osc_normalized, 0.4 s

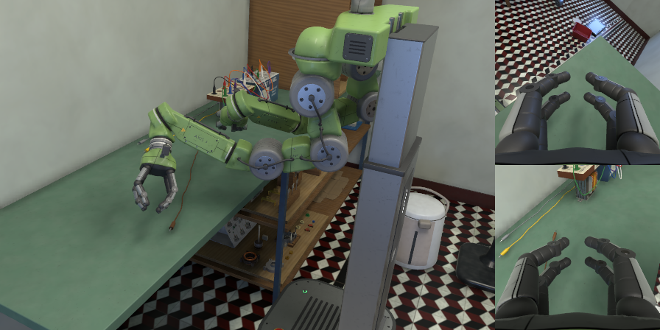R 464 -52 147, 51 -66 -55, -83 -55 -10, 22, tips 18 -19 146, 18 19 147, -18 20 146, -18 -19 146. L 370 505 126, -34 69 -64, 73 62 28, 22, tips 18 19 146, 18 -19 147, -18 -19 146, -18 19 146. Base. Camera -298 1287 742, 41 -80 -44, -88 -47 3

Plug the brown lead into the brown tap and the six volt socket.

[0.002, 0.002, -0.053, 0.000, 0.000, 0.000, 0.65, 0.000, 0.000, 0.000, 0.000, 0.000, 0.000, 0.000, 0.000, 0.000, 0.000, 0.000, 0.000, 0.005, 0.001, -0.051, 0.000, 0.000, 0.000, 0.65, 0.000, 0.000, 0.000, 0.000, 0.000, 0.000, 0.000, 0.000, 0.000, 0.000, 0.000, 0.000, 0.000, 0.000, 0.000]
